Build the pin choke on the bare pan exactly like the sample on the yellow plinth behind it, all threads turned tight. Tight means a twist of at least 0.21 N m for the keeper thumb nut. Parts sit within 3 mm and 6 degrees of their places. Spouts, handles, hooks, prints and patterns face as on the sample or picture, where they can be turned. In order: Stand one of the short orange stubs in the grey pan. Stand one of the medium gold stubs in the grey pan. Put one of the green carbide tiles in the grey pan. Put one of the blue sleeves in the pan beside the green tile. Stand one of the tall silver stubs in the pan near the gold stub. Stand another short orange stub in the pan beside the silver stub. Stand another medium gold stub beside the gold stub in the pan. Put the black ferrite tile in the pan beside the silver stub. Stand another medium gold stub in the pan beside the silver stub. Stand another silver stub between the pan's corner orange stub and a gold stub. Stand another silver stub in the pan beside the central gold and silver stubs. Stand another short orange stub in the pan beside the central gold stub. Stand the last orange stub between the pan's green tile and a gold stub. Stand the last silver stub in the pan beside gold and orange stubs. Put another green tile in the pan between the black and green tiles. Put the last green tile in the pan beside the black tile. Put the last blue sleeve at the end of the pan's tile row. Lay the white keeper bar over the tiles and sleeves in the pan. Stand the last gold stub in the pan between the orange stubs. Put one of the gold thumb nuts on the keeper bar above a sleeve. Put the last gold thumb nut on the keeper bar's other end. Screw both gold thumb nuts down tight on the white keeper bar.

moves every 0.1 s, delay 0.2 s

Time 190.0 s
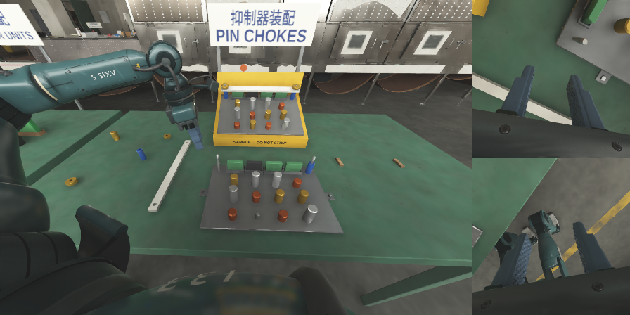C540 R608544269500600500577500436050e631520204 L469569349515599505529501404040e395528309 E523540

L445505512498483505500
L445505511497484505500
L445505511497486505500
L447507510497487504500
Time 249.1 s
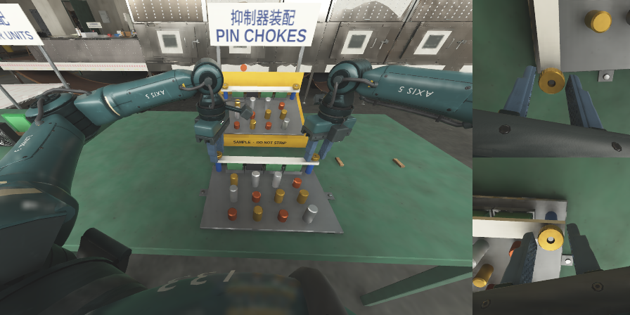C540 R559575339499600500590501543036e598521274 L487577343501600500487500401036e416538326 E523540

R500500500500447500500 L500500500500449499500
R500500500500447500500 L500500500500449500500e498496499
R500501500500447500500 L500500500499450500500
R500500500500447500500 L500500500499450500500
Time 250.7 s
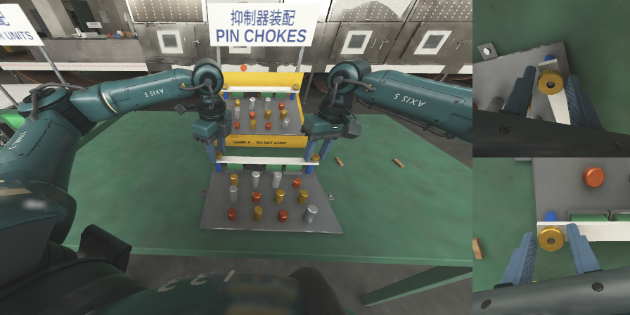C540 R559575339499600501402499480036e599528276 L487577343502600501548498588036e415535325 E523540

R500500500
hold
hold
R499500500500504500500 L500500500500504500500
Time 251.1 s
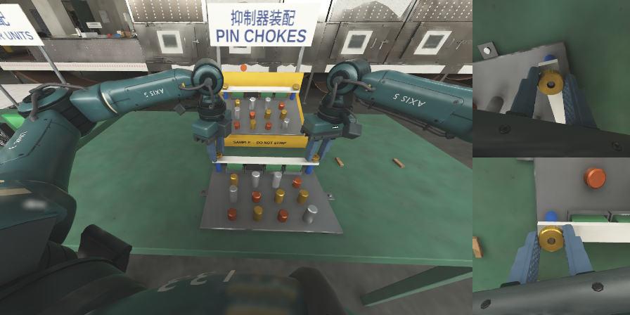C540 R559575339499600501402499480027e599528276 L487577343501600501548498588027e415535325 E523540

R499500500500523500500 L500500500500524500500
R499500500500543500500e499494499 L500500500500544500500e500499500
R499500500500552501500 L500500500501553500500
R500500500500554501500 L500500500501555500500
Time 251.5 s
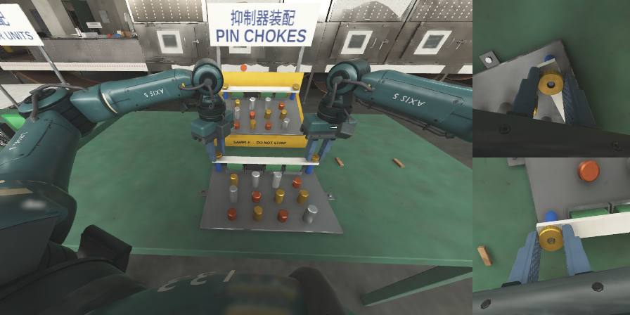C540 R559575339500600500401500513026e599527276 L487577343502600501575498567027e415535325 E523540

R500500500500554500500 L500500500501555500500
R500500500500553500500 L500500500501554500500
R500500500500554501500 L500500500501554500500
R500500500500554501500e500494498 L499500499501555500500e500499500
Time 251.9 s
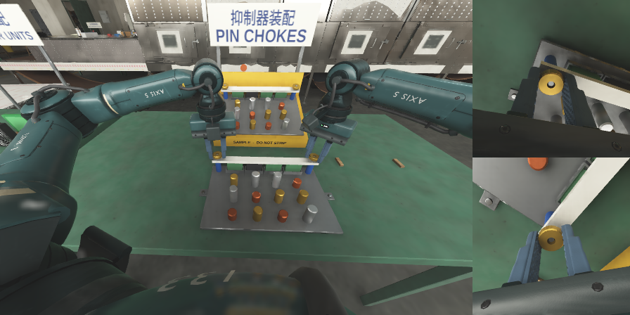C540 R559575339500600500450500587025e599526275 L488577343502600500598498479027e415537326 E523540

R500500500500554500500 L499500500501555501500
R500500500500555500500 L499500500501555501500
R500500499500554500500 L499500500501554500500
R500500499500554500500 L499500500501555500500
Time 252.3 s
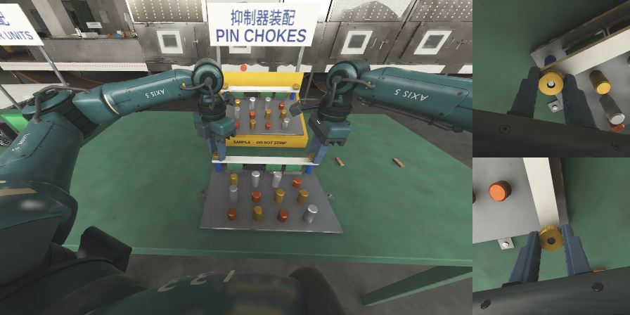C540 R559575339499600500520500598025e598523275 L488577343502600500560499420027e416537326 E523540

R500500499500554500500 L498500500501555501500
R500500499500554500500 L498500500501555501500e500500500
R500500499500553500500e499492498 L498500501501554501500
R500500499500554500500 L498500501501554501500
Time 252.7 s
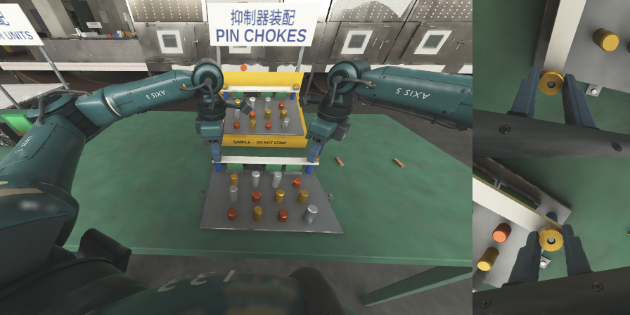C540 R559575339499600500585501552025e598521275 L488577342502600500480500402027e416538326 E523540

R500500499500554500500 L499500501502554500500
R500500499500554500500 L500500501501555500500
R500500499500554500500 L500500500501555500500
R500500499500554500500 L500500500501554500500e500499500
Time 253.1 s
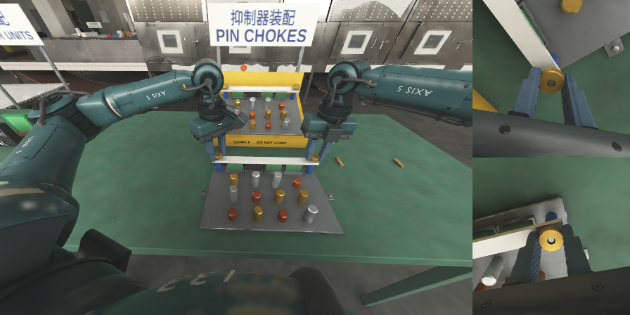C540 R559576339499600500593501463025e597518274 L488577343501600500409501458025e416539326 E523540

R500500499500553500500 L499500500501554500500
R500500499500554500500 L499500500501555500500
R500500499500554500500e496490497 L499500500502555501500
R500500499500554500500 L499500500502555500500
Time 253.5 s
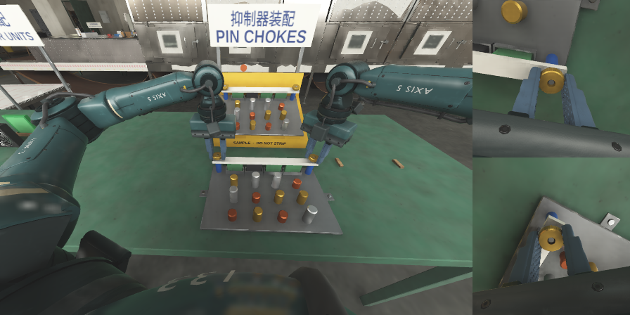C540 R559576339499600500546501411025e596516274 L488578343501600500404501529025e416540326 E523540

R500500499500554500500 L499500500501555500500e498499499
R500500500500554500500 L499500500501551501500
R501500500500554500500 L499500500501532501500
R501500500500551500500
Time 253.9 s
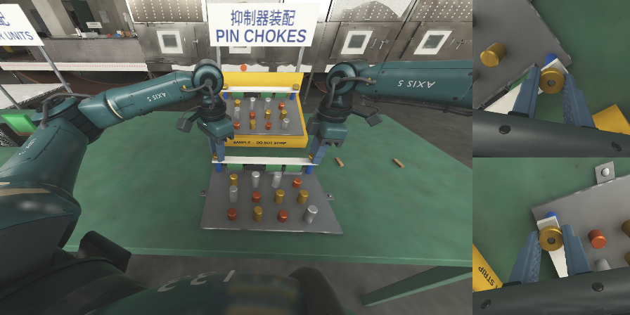C540 R559576339499600500467500406025e594512273 L488578343502600500454501589025e416540326 E523540

R501500500500532500500
R501500500500511500500
hold
hold
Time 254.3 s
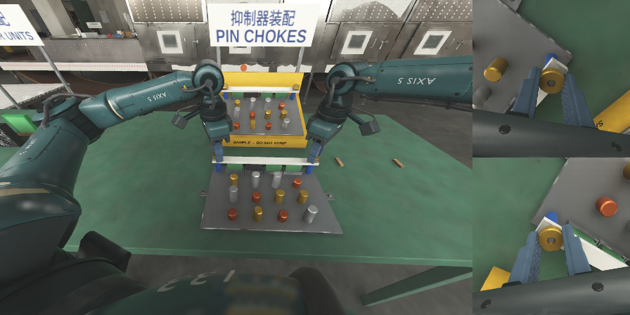C540 R559576339499600500426499433025e593510273 L488578343502600500464501593025e416540326 E523540

R501500500501499500511 L498500500501500501511
hold
R501500500500500500500
hold
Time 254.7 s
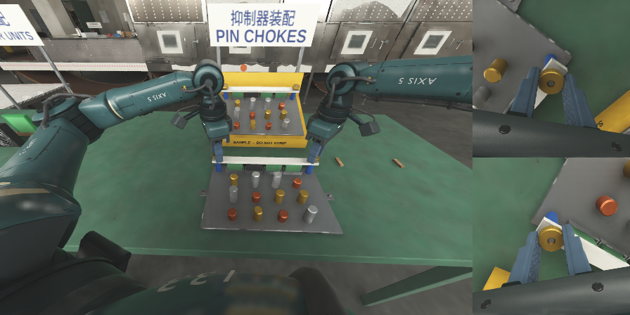C540 R559576339499600501426500432035e593509273 L487578342501600501464500593036e416540326 E523540

R499500500500496500500 L501500501500496500500
R499500500500477500500 L501500500500478500500
R500500500500457500500 L500500500499459500500
R500500500500447500500 L500500500499451500500
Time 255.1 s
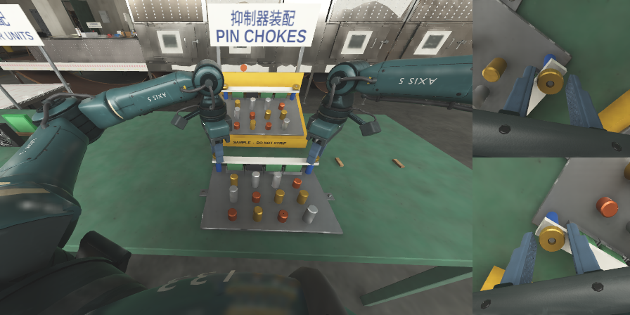C540 R559576339499600501437500422036e594510273 L488578343501600501451500587036e417540326 E523540

R500500500500446500500 L500500500499450499500
R500501500500446500500 L500500500500449500500
R500500500500447500500 L500500500499449500500e499495499
R500500499500447500500 L500500500499450500500
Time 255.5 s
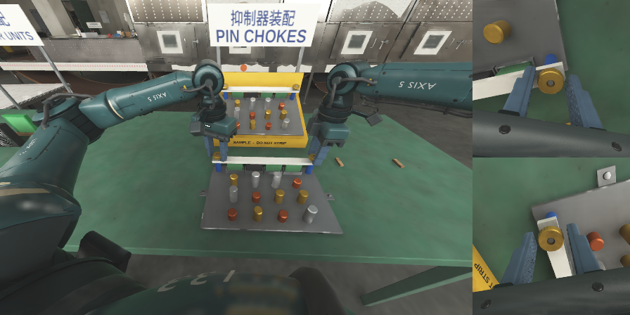C540 R559576339499600500513501401036e596515274 L487578343501600500404501529036e417540326 E523540

R499500500500446500500 L499500500499449500500
R499500500500446500500e500503501 L500500500499449500500
R500500500500446500500 L500500500499450500500
R500500500500445500500 L500500499500449500500
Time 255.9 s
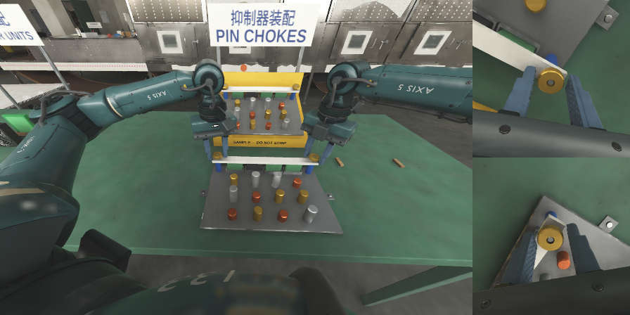C540 R559576339499600500581501441036e597517274 L487577343501600499411501455036e416539326 E523540

R500501500500447500500 L500500500500450500500
R500500500500446500500 L500500500499449500500
R500500500500446500500 L500500500499449499500e499497499
R500500500500446500500 L500500500500449500500
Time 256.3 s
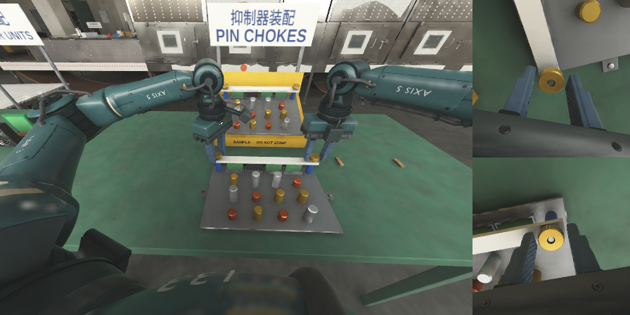C540 R559576339499600500596501530036e598520275 L487577342502600499477499403036e416539326 E523540

R500500500500446500500 L500500500499449500500
R500500500500446500500 L501500500499449500500
R500500500500446500500 L500500500499450500500e499495499
R500500500500446500500 L500500500500450500500
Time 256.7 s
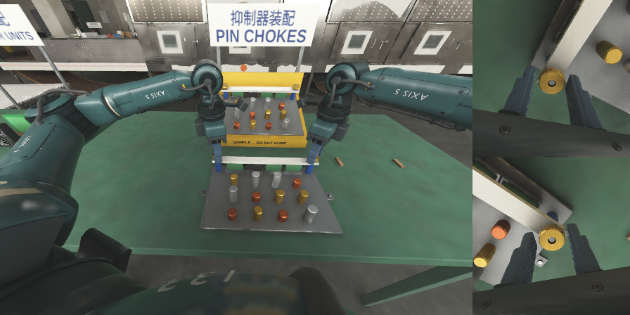C540 R559576339500600500553500585036e598523275 L488578343502600499543498410036e416538326 E523540

R500500500500446500500 L500500500500449500500
R500500500500446500500 L500500500499449500500
R500501500500446500500 L500500500499449499500
R500500500500445500500e500501501 L500500500499449500500
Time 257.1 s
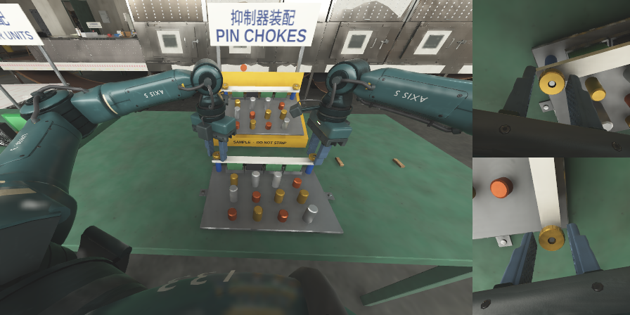C540 R559576339500600500464500593036e599525275 L487577343503600500597497474036e415536325 E523540

R500500500500446500500 L500500500499449500500
R499500500500446500500 L500500500499449500500
R499500500500446500500 L500500500499449500500
R500500500500446500500 L500500500499449500500e501496500
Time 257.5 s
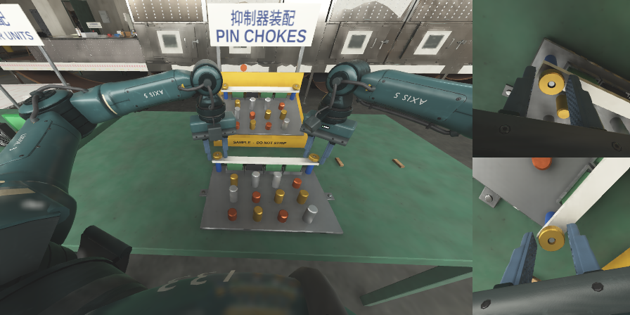C540 R559576339499600501412499547036e599527275 L487578343503600501591497540036e415536325 E523540

R501500500500450499500 L500500500500453500500
R500500500500469499500 L500500500500471500500
R499500500500489500500 L500500500500489500500
hold
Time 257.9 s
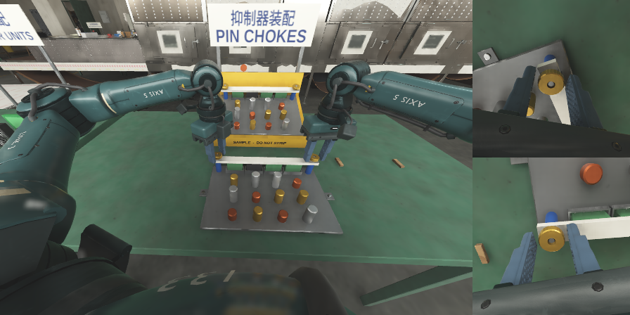C540 R559576339500600501402500481036e599528276 L487578343502600501549498587036e415535325 E523540

R500500500500500500464 L500500500500500500464
hold
hold
hold
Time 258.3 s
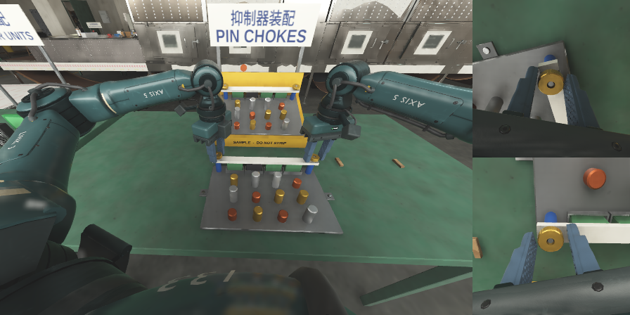C540 R559576339500600501402500480028e599528276 L487578343502600501548498588027e415535325 E523540

R499500500500504500500 L500500500500504500500
R499500500500523500500 L500500500500524500500
R499500500500543500500 L500500500501544500500
R499500500500552500500 L500500500501553500500
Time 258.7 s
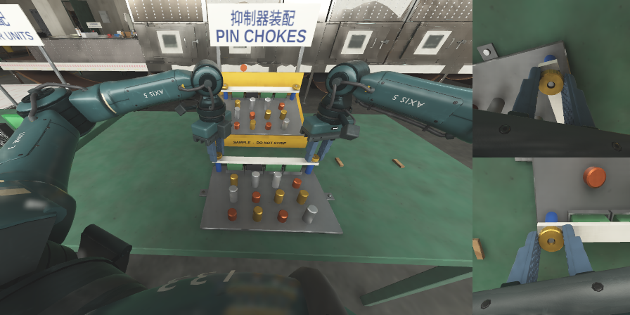C540 R559576339500600501400500494027e599528276 L487578343502600501561498580025e415535325 E523540

R500500500500554500500 L500500500501555500500e501499500
R500500500500554500500e499494499 L500500500501555500500
R500500500500553500500 L500500500501554500500
R500500500500554500500 L500500500502555500500
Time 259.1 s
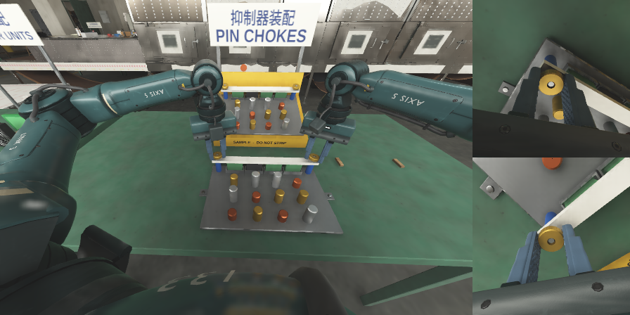C540 R559576339500600500426500568027e599526276 L488578343502600500599498511025e415536325 E523540

R500500500500554500500 L500500500502555499500
R500500500500554500500 L499500499501555499500
R500500500500554500500 L499500500501554500500
R501500499500554500500e500491497 L499500500501554500500
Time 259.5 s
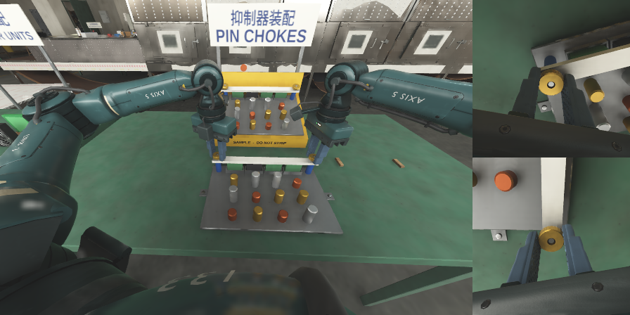C540 R559576339500600499500501600027e598525276 L488578343503600500574498433025e415537326 E523540

R501500499500553500500 L499500500501554500500e501498500
R500500499500554499500 L499500500501554500500
R500500499500554499500 L498500500501554500500
R500500499500553500500 L498500500502554500500
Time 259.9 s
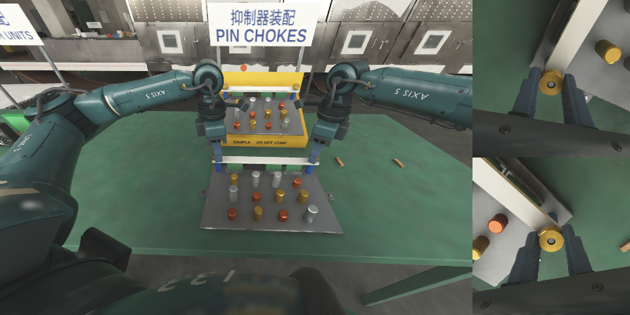C540 R559576339499600500573501568027e598521275 L488577342502600499500499400025e416537326 E523540

R500500499500554500500 L498500501502555500500
R500500499500554500500 L499500501502555500500
R500500499500553500500 L499500501502554500500
R500500499500554500500 L499500501502554500500e501497500
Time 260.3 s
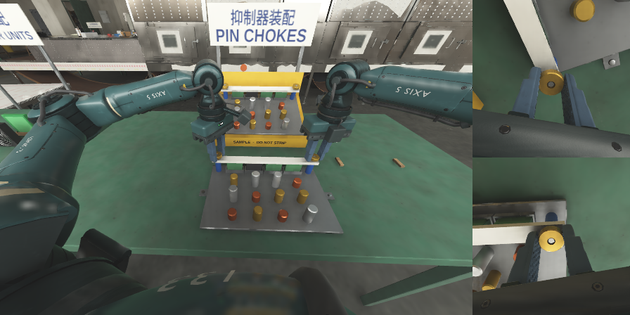C540 R559576339499600500600501493027e597519274 L488578342502600499426500432025e416539326 E523540

R500500500499554500500 L499500501502555500500
R500500500499554500500 L499500501502555500500
R501500500500554500500 L499500501502555500500
R501500500500554500500e496490498 L499500501501555500500
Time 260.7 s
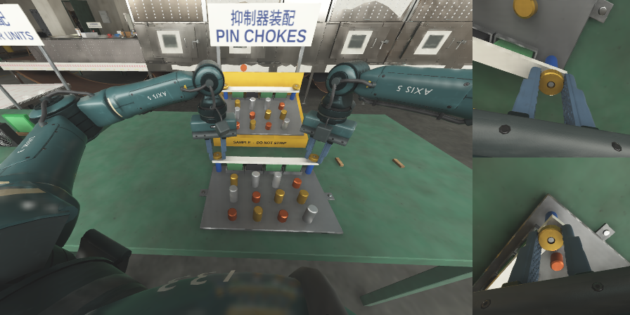C540 R558576339499600500555501416025e597517274 L488578342501600500402501519025e416539326 E523540

R501500500500554500500 L499500501501554500500
R501500500500555500500 L500500501502555500500
R501500500500554500500 L500500501502550500500e498498499
R501500499500553500500 L500500501501531500500
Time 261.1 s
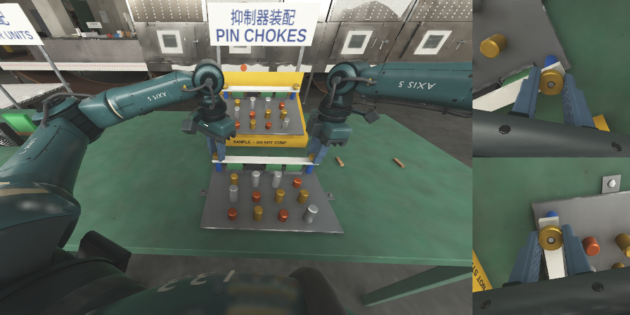C540 R558576339499600501486500401025e595513273 L488577342501600500440501580025e417540326 E523540

R501500499500550500500
R501500499500531500500
R501500499500511500500
hold
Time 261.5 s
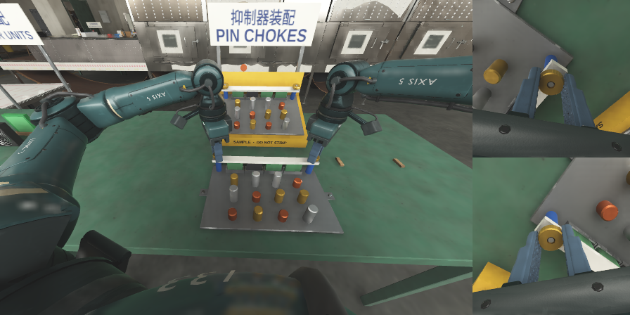C540 R558576339499600501428500431025e594510273 L488578342501600500464500593025e416540326 E523540

hold
R500500500500500500500
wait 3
R500500500500500500511 L500500501501500500511
hold
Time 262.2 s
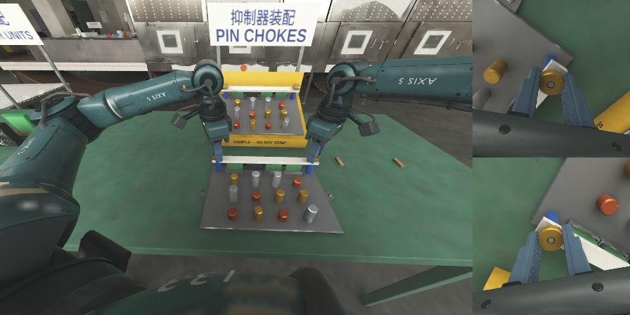C540 R558576339499600501426500433025e593510273 L487578342501600500464500593025e416540326 E523540

hold
hold
R500500500500498500500 L500500500500498500500
R501500499500480500500 L500500500500482500500
